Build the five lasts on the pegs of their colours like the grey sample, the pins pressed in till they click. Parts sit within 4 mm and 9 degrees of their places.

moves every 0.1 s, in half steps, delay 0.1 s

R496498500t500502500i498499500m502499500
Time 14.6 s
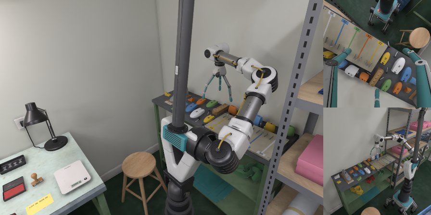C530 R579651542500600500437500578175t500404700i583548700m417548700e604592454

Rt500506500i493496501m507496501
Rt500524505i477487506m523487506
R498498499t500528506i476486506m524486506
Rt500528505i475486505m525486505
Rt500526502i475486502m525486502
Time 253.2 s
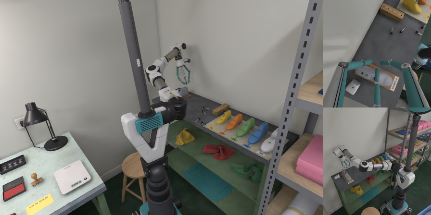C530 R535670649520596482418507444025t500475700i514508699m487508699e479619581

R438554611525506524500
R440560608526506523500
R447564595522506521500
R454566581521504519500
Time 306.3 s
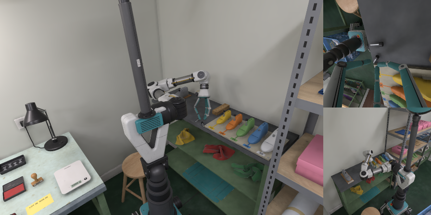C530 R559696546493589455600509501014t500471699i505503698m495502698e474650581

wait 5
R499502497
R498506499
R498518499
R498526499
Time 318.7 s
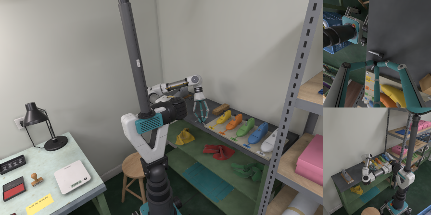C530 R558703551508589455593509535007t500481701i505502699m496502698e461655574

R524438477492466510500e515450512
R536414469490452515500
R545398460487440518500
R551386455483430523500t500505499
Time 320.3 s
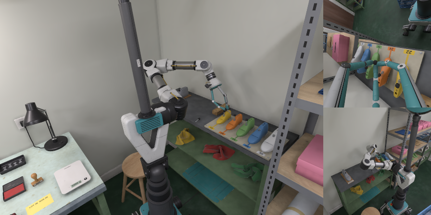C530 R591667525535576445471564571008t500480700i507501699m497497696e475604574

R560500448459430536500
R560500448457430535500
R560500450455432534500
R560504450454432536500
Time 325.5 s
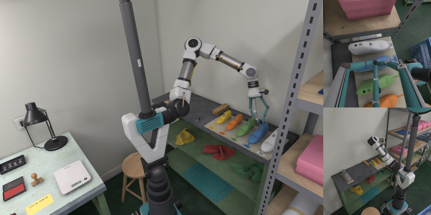C530 R629677498510590458401513504008t500480700i507501699m497497696e541575556

hold
hold
R499500497
hold
hold
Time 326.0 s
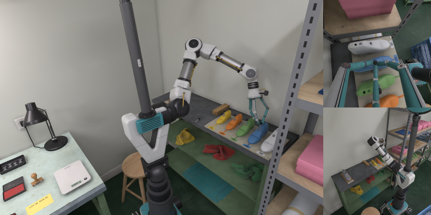C530 R629678498510590458401513504008t500480700i507501699m497497696e542576556

R499502497
R497506497
R497510497502500501500
R497512497
R499512497
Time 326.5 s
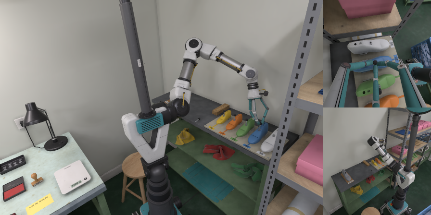C530 R629679498510590458401513504008t500480700i507501699m497497696e542576556

R499510497
R499506497
hold
hold
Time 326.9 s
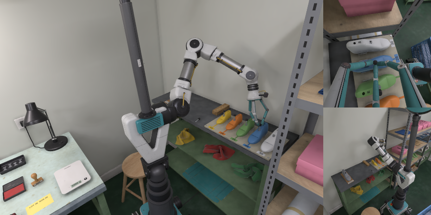C530 R629681498509591459401512504008t500480700i507501699m497497696e543576556

hold
Rt500493500i505503499m493504501
Rt500494499
Rm494504500
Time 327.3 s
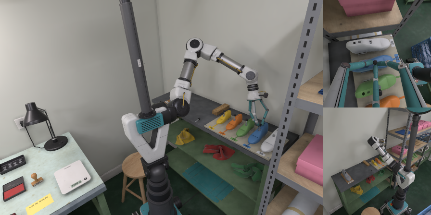C530 R629681498509591459401512504015t500476700i509502697m493499697e543576555

Rt500495500i506504500m493505501
Rt500499500i506505501m493507502
Rt500501500i504504502m495507502
Rt500503500i501503502
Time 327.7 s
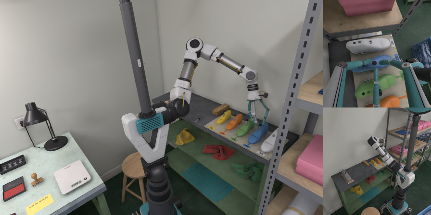C530 R629681498509591459401512504028t500474700i516508699m485508699e543576555

Rm500502501
hold
hold
R499494497
R496490499
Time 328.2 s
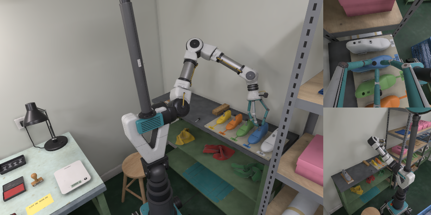C530 R629681498509591459401512504027t500475700i516509700m485508700e543576555

R490484505500492504500
R481478512500484511500
R465468523501472520500e475498510
R452462535503462527500e464494510
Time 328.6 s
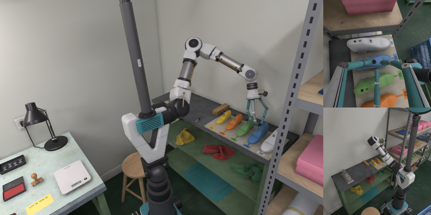C530 R626678501508591460400506495027t500475700i516509700m485508700e540574555

R437456549504450536500e452482501
R424456559503440542500e446478496
R416458564506432547500e445476494
R412464567507428548500e445484498
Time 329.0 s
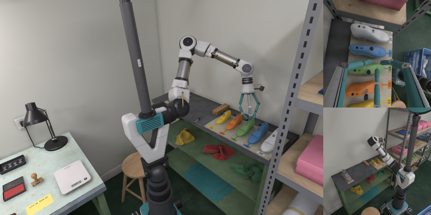C530 R616672509501593462406488468027t500475700i516509700m485508700e531571555

R412472569509426549500e450486496
R412482569511426549500e453490499
R411488571514426548500e459488495
R411494571516426549500e463492497
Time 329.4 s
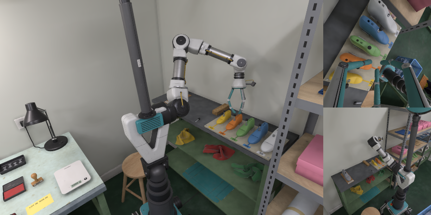C530 R601669520492593465432469434027t500475700i516509700m485508700e521568554

R411496571518426548500e467488492
R412498569521426546500e468492494
R412500569523426545500e470492495
R412504569526426544500e471502504
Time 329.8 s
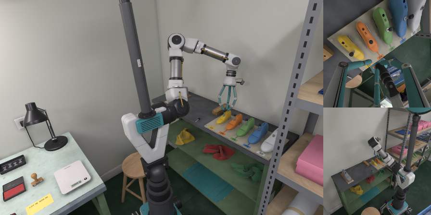C530 R587669532482593469472465411027t500475700i516509700m485508700e514566553

R412516569527428542500e479498498
R414532568529428541500e485506507
R415552566530430539500e498504506
R420570564531434537500e506516519
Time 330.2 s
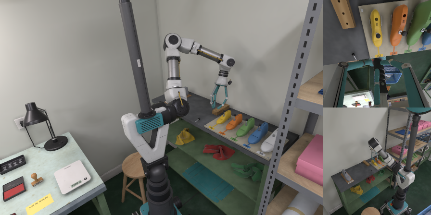C530 R573673543472592473516477404027t500475700i516509700m485508700e510566553

R423588563530438535500e521514517
R427596558530442533500e538512512
R435592548528448528500e545512511
R446580540526456523500e532522523
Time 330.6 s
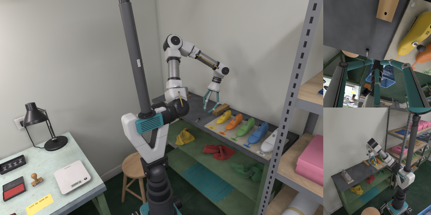C530 R560687553464590476549497413027t500475700i516509700m485508700e513568555

R459560529520468516500e524526526
R471544521513478511500
R483524511
hold
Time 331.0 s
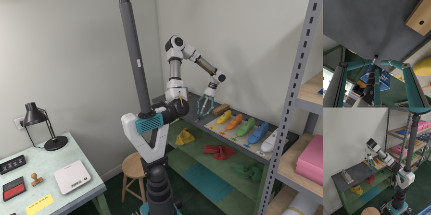C530 R555696558460589478562508422027t500475700i516509700m485508700e515571558

R496502499
R499498497502500501500
R499498497
hold
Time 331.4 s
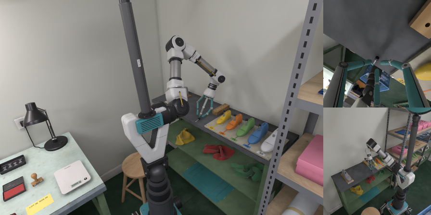C530 R554696558460589478562509422027t500475700i516509700m485508700e515571558

hold
Rt500496500i487493498m512493498
hold
hold
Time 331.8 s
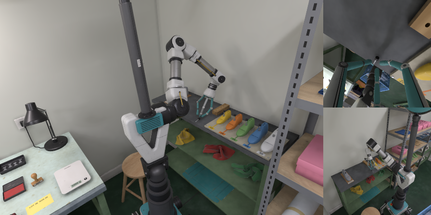C530 R554696558460589478562509422015t500472700i506504698m494503698e515570558

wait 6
R500502496
R500506496
R498516495
R498526495
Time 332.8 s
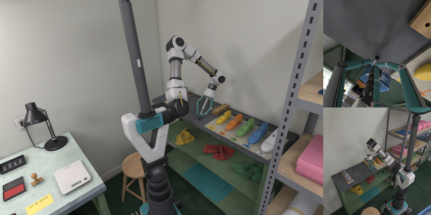C530 R555697558460589478562509422014t500471700i505502698m494502698e516571558

R498530495
R499532497
R498524499
R498516499
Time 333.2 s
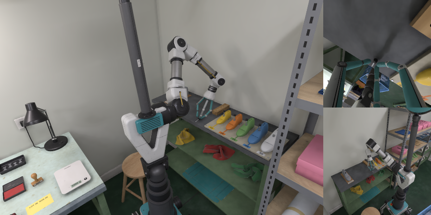C530 R554702557459589478562509422014t500471700i505502698m495502698e519573560

hold
R499502497
hold
hold
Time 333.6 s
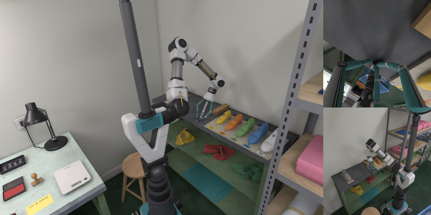C530 R554704558460589478562509422014t500471700i505502698m494502698e519573560

R499498497
hold
hold
R499498497
R499500497
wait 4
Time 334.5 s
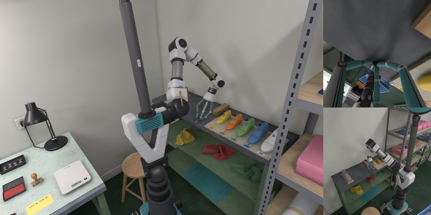C530 R554704558460589478562509422014t500471700i505502698m494502698e519573560

hold
Rt500507500
hold
Rt500507500
Rt500508500
hold
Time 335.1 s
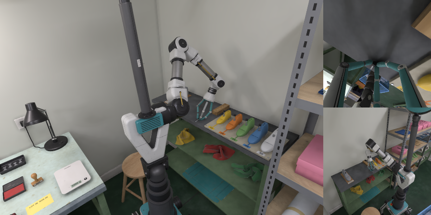C530 R554704558460589478562509422010t500478700i505503698m494502698e519573560

Rt500508499
Rt500511498
Rt500512497i498497499m506497498
Rt500513496i496495498m508495497
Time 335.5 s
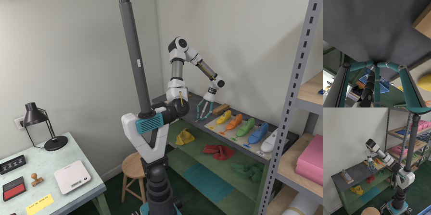C530 R554704558460589478562509422009t500482701i505505699m494505699e519573560

Ri494491497m509493496
Rt500512496i493489496m509491496
Rt500512496i493488496m508489495
Rm508488495
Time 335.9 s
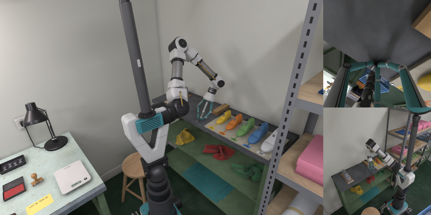C530 R554704558460589478562509422008t500482700i505504699m495504699e519573560

hold
R499496497
R502490494499500497500
R509480488498502495500
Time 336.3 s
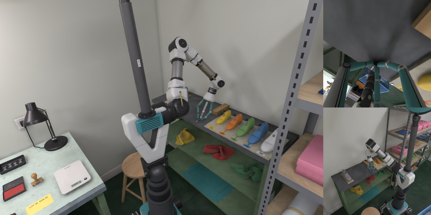C530 R554704558460589478562509422007t500481700i505503699m495503698e519573560

R517462479493506491500
R527444469490512486500
R539424459486518480500
R548408452483522472500
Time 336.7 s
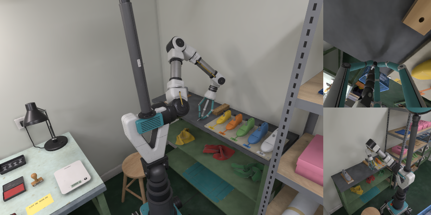C530 R559695553466591476557500418007t500481700i505503699m495503698e514572559

R556396442480524469500
R563390436479526464500
R569396432478530462500
R573408425478532457500
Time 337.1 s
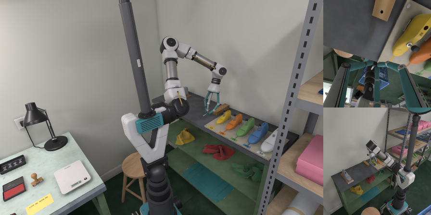C530 R569681545477593471545483412007t500481700i505503699m495503698e503571558

R579426421477536453500
R584442414479538449500
R590462410480540445500
R596478404482540442500
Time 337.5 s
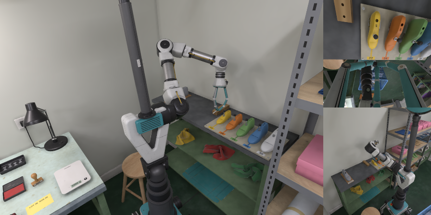C530 R583672532495593464519465408007t500481700i505503699m495503698e499576563

R600490401485542439500e517566558
R602494400486542437500
R600498399489542434500
R600500399491540433500
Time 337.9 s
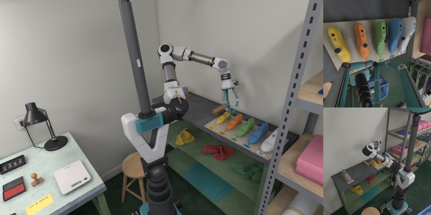C530 R600671517516588455485457411007t500481700i505503699m495503698e502585571

R600504399494538431500
R601508397496538432500
R603514398498536431500
R600518399503534430500
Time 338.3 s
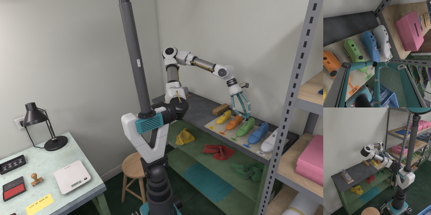C530 R618671501536578448453467418007t500481700i505503699m495503698e511591575

R591518408505528436500
R579518417505524442500
R569516426505522448500
R560516433505520453500e609386370
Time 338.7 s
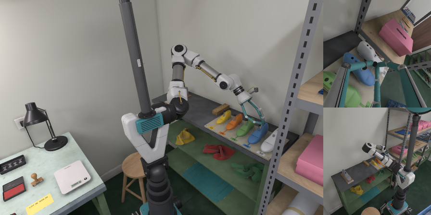C530 R634673486552564443433490427007t500481700i505503699m495503698e524582567

R553512441506516457500e606400369
R542508452504512467500e589436397
R532502467503506475500e563474441
Re537496476
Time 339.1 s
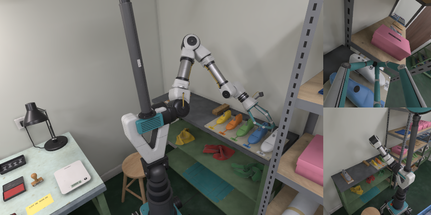C530 R641674479558556441427503431007t500481700i505503699m495503698e538568549

hold
R502498494
hold
hold
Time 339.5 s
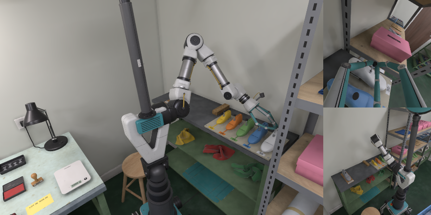C530 R642674479560555441427505431007t500481700i505503699m495503698e540568547

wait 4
R499500497
R500504496
R498508495e511516515
R498512495e513520518
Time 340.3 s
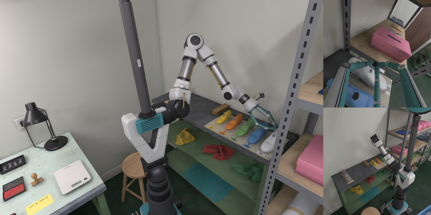C530 R642675479560555441427505431007t500481700i505503699m495503698e541568547

R498512495e512522519
R499512497e513520518
R499510497e513518518
Re511518517
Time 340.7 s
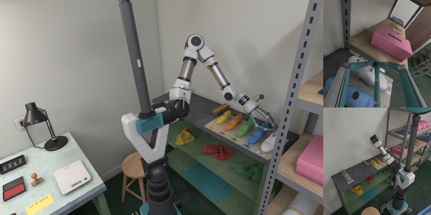C530 R642677479560555441427505431007t500481700i505503699m495503698e542570549

R499504497
hold
hold
R500498496
hold
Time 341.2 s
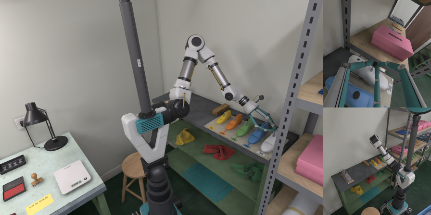C530 R642678479560555441427505431007t500481700i505503699m495503698e542570550

hold
R500500496
R498504495e508514512
R498510495e512518513
R500512496503500499500e513520516
R500512496e514520514
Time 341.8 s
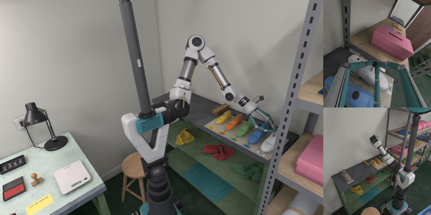C530 R642679478560555441428505431007t500481700i505503699m495503698e543571550

R500510494e513518516
Re510516512
R500502496e506512511
Re505510508
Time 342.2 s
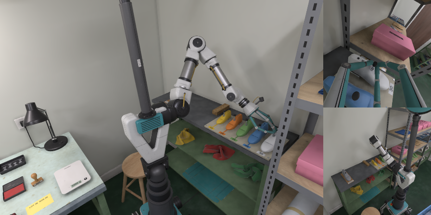C530 R642681478560555442428506431007t500481700i505503699m495503698e544573551

Re505510508
Re506508507
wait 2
Rt500494500i505503499m495503499
Rt500493500
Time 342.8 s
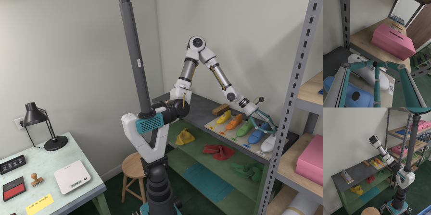C530 R642681478560555442427506431008t500481700i505503699m495503698e544572551

Rt500494499
Ri506504500m493504500
Rt500502500i506504501m493504502
Rt500503500m495503502
